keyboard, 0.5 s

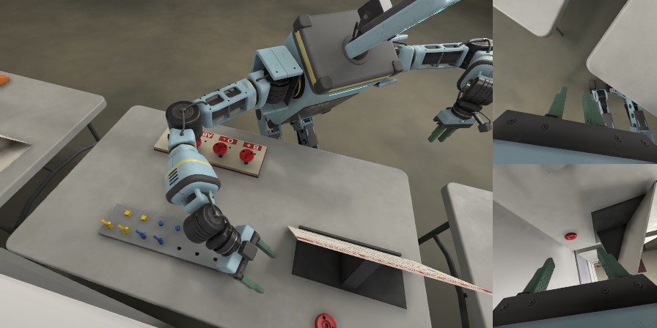R 83 641 162, 72 62 -32, 41 0 91, 80. L 753 615 636, 1 100 0, -100 1 -7, 30. Base. Camera 788, 4 79 62, 100 -6 0

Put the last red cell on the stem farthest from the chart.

R> d24 f16 s15 e1 l1
